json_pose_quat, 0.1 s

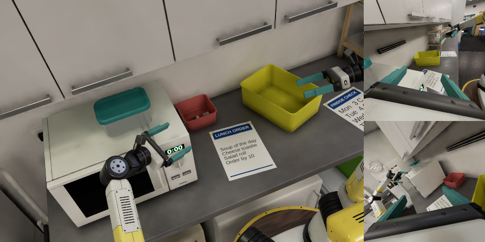R 461 -243 337, 32 92 -22, 87 -38 -32, 110. L 447 265 341, 44 -84 -31, -88 -33 -35, 104. Camera -303 395 1155, 70 -15 -70, -34 -93 -15
{"right": {"position": [0.461, -0.243, 0.337], "rotation": [0.442, -0.705, -0.341, -0.439], "gripper": 0.110}, "left": {"position": [0.447, 0.265, 0.341], "rotation": [0.203, 0.603, -0.541, 0.549], "gripper": 0.104}}

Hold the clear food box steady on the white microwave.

{"right": {"position": [0.472, -0.194, 0.336], "rotation": [0.442, -0.693, -0.365, -0.437]}, "left": {"position": [0.453, 0.277, 0.351], "rotation": [0.160, 0.617, -0.558, 0.531], "gripper": 0.064}}
